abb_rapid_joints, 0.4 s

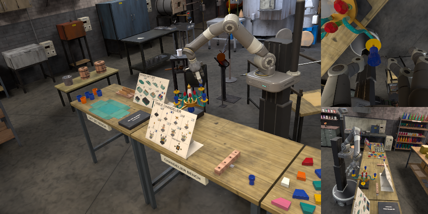R joints 20 35 -40 100 -7 78 39, 356 -393 1136, -23 10 -97, -57 -82 5, 25, tips 0 -26 175, 30 94 176, 0 22 178, -30 95 176. Torso joints 916. Base. Camera 1587 1199 1958, -41 -79 -46, -84 52 -14
MoveAbsJ [19.6,35.1,-39.5,99.6,-6.9,77.8,39.0], vmax, fine, tool0;
g_MoveTo 25.4;
Set_thumb [0.0,-26.3,175.3];
Set_index [30.3,94.2,176.2];
Set_middle [0.0,22.4,177.9];
Set_ring [-30.3,95.0,176.2];
Set_torso [915.5];
Set_base [0.0,0.0,0.0];

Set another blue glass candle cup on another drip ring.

MoveAbsJ [19.8,35.8,-39.3,100.2,-6.0,76.5,39.3], vmax, fine, tool0;
g_MoveTo 10.6;
Set_thumb [0.0,-8.0,168.7];
Set_index [30.3,94.3,176.8];
Set_middle [0.0,-7.7,164.9];
Set_ring [-30.3,94.8,176.3];
Set_base [0.1,0.0,0.0];
